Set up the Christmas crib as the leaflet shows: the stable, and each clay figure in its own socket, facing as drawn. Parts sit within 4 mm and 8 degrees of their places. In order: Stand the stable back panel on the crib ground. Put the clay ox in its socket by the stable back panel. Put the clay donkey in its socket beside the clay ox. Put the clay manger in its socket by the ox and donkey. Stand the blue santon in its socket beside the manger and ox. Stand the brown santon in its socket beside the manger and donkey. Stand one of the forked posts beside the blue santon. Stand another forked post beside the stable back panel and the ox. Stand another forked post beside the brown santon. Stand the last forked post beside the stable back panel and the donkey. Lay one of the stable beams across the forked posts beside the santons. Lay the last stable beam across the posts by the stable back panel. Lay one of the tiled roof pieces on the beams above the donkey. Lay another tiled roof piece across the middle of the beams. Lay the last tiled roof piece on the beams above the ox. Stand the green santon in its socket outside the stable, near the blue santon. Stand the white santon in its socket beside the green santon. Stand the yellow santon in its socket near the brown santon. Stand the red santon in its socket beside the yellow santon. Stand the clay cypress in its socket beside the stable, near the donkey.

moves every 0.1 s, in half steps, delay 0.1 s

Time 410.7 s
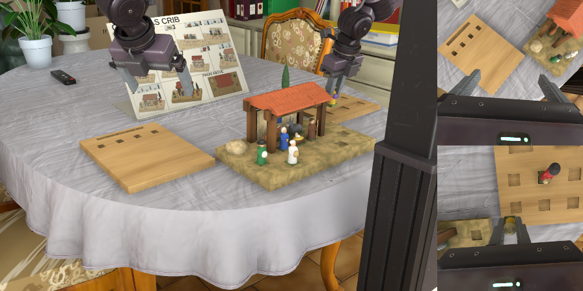C524 R577600548485597521582500557019e659498534 L471566466518585550594500466110e463447385

R505490401
R505490401e501502492
R501490401
R495490402
R487490400
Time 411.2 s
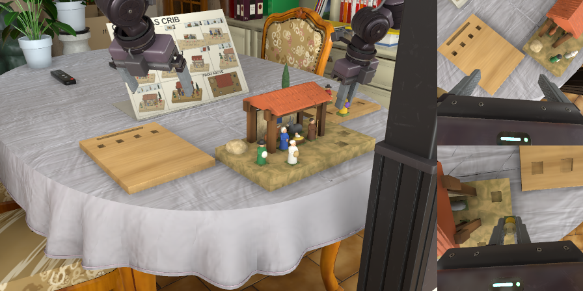C524 R577598521485597521582500558019e660498531 L471566466518585550594500466110e463447385

R480490405
R474500414
R474512426
R484526454
R495536481
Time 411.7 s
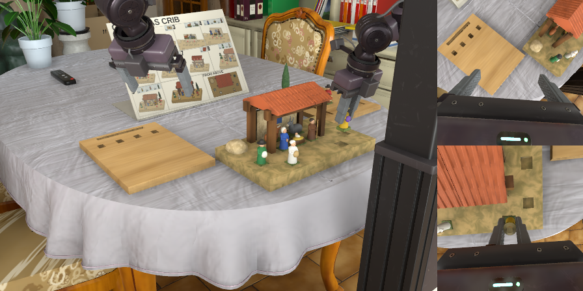C524 R571598497485597521582500558019e649510525 L470566466518585550594500466110e463447385

R503524494
hold
R502500500
hold
R500500500
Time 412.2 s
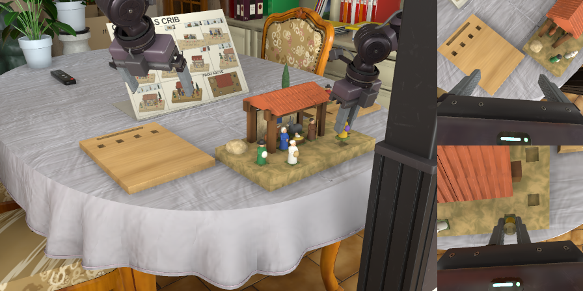C524 R571603496485597521582500557019e647512522 L471566466518585550594500466110e463447385

R500506500
R502514502500502498500
R502516500
R502512500e496502501
R504512501
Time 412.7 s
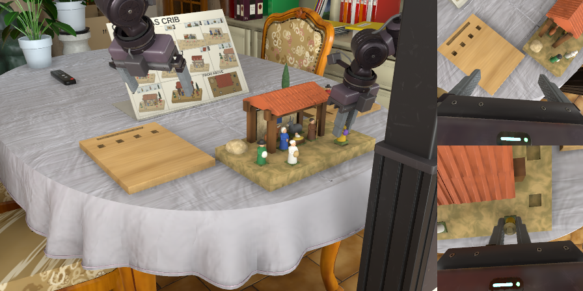C524 R570606496486597521582499557019e646513520 L470566466518585550594500466110e463447385

R502510500
R502506498
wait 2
R502500498500500500510
R502500498500500500509
hold
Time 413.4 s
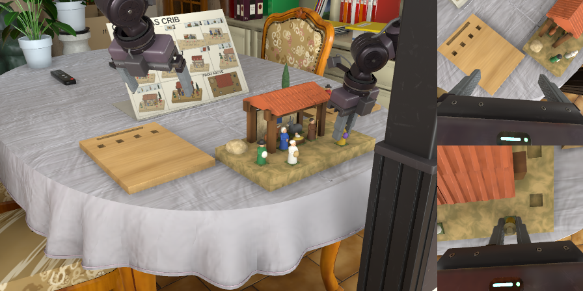C524 R570607496486597521582499557019e646513520 L470566466518585550594500466110e463447385

hold
R502500500
hold
R502484500
R502456500
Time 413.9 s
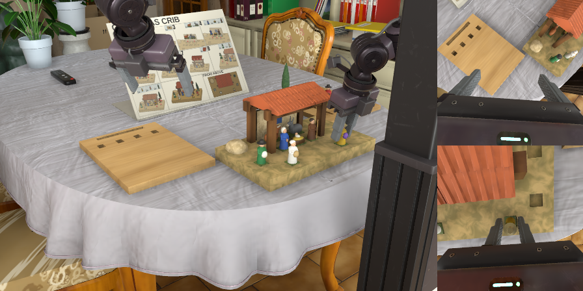C524 R570607497486597521582499557028e646513520 L470566466518585550594500466110e463447385

R507430507
R513416519
R523430541500500500507
R535466569e559442533
R535494589e572432521
